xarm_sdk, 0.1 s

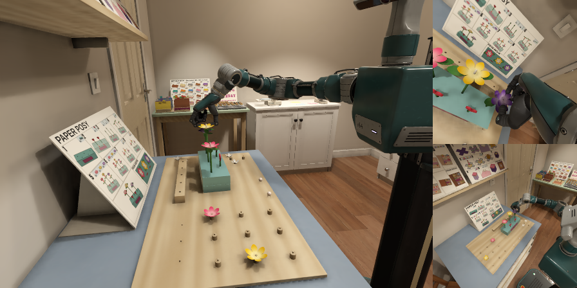R 601 -192 169, 0 -2 -100, 98 18 -1, 17, tips 17 24 106, 17 67 107, 6 43 70, -10 40 63, -21 39 57. Base. Camera 490 691 404, 7 -94 -32, -100 -7 -3
arm.set_servo_cartesian([601.3, -192.2, 169.2, -179.7, 1.0, 100.3])
arm.set_gripper_position(147)
arm.move_thumb(17.0, 23.7, 106.4)
arm.move_index(17.2, 67.5, 107.3)
arm.move_middle(6.4, 43.2, 70.4)
arm.move_ring(-9.6, 40.3, 62.9)
arm.move_little(-21.3, 39.5, 56.6)
base.move(0.0, 0.0, 0.0)

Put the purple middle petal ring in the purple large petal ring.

arm.set_servo_cartesian([600.9, -192.9, 163.9, -179.7, 1.0, 100.3])
arm.set_gripper_position(140)
arm.move_thumb(16.8, 24.2, 106.2)
arm.move_index(17.1, 67.2, 107.0)
arm.move_middle(6.4, 43.2, 70.2)
arm.move_ring(-9.7, 40.4, 63.4)
arm.move_little(-21.1, 39.5, 56.5)
